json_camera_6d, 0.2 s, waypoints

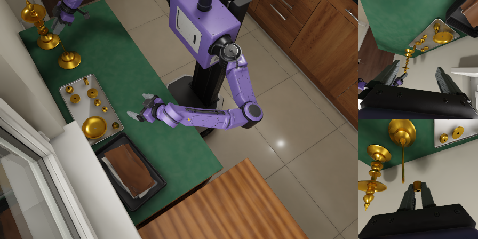R -569 -416 1296, -64 54 55, 41 84 -35, 20. L -174 -60 1195, -70 -21 68, -57 74 -37, 93. Base. Camera 1335, 7 -41 -91
{"right": {"position": [-0.569, -0.416, 1.296], "rotation": [0.652, -0.002, 0.758, 0.410, 0.842, -0.350], "gripper": 0.020}, "left": {"position": [-0.174, -0.060, 1.195], "rotation": [0.422, 0.644, 0.638, -0.570, 0.736, -0.366], "gripper": 0.093}, "base": [0.000, 0.000, 0.000]}

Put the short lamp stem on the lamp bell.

{"right": {"position": [-0.586, -0.438, 1.302], "rotation": [0.666, 0.029, 0.746, 0.363, 0.861, -0.357], "gripper": 0.010}, "left": {"position": [-0.174, -0.060, 1.195], "rotation": [0.422, 0.644, 0.638, -0.570, 0.736, -0.366], "gripper": 0.093}, "base": [0.000, 0.000, 0.000]}
